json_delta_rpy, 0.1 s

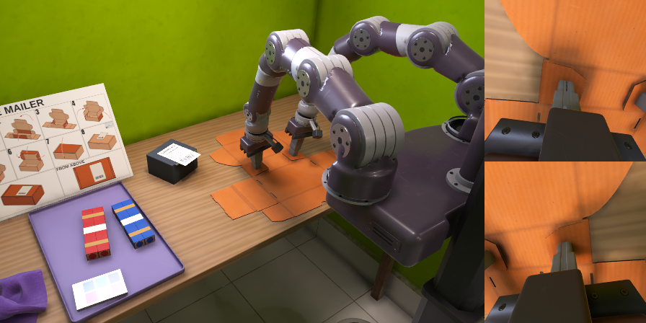R 551 -78 22, 13 14 -98, 0 -99 -14, 0. L 554 74 22, 14 -14 -98, 0 -99 14, 0. Base. Camera -356 729 790, 69 -46 -56, -54 -84 2

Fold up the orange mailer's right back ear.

{"right": {"position": {"x": 0.3, "y": -8.4, "z": 13.4}}, "left": {"position": {"x": -0.2, "y": 8.3, "z": 14.3}, "grip": 0.05}}
